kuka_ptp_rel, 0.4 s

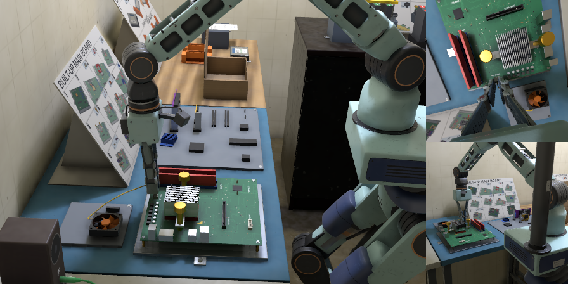R joints -21 45 -1 83 3 55 15, 550 196 60, -7 0 -100, -6 100 0, 11. Torso joints 335. Base. Camera 344 1208 727, 7 -88 -48, -100 -9 3

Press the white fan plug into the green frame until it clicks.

PTP_REL {A1 0.02, A2 0.27, A3 0.00, A4 0.06, A5 0.01, A6 -0.33, A7 -0.01}
GRIP(15.9)
